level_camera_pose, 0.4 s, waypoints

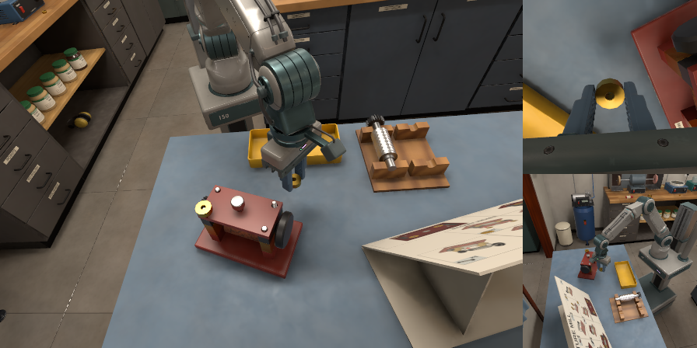R 9 452 346, -1 100 -1, -68 -1 -73, 29. Camera 548, -10 77 63, 99 12 0
R502613337499600499432499427029

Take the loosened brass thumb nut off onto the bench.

R505623341499600499404499471019
